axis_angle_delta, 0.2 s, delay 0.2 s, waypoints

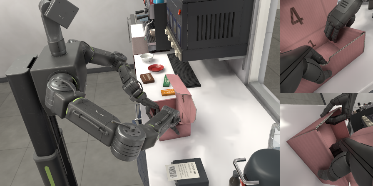R 514 -82 922, 39 4 -92, -7 100 1, 34, tips 11 19 105, 17 65 106, 3 67 104, -10 73 102, -23 74 92. L 421 19 923, -2 -34 -94, -99 10 -2, 0, tips 12 -35 103, 15 -45 104, 3 -44 104, -10 -42 102, -24 -43 92. Base. Camera 314 -1042 1725, 4 86 -51, 99 -10 -8

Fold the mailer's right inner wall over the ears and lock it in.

right position: 0.1 -0.4 -1.2; rotation: -0.15 -0.90 0.42 2.4; gripper: 3.2; thumb: 0.2 0.0 0.0; index: 0.0 -0.2 0.0; middle: 0.0 -0.4 0.1; ring: 0.0 -1.2 0.0; little: 0.0 -1.1 0.0
left position: 0.0 0.0 -0.6; rotation: 0.24 0.89 -0.39 0.9; thumb: -0.1 -2.2 -1.1; index: 0.1 1.4 -0.6; middle: 0.1 0.4 -0.3; ring: 0.0 0.2 -0.1; little: 0.0 -0.1 0.0
base: 0.0 0.0 0.0
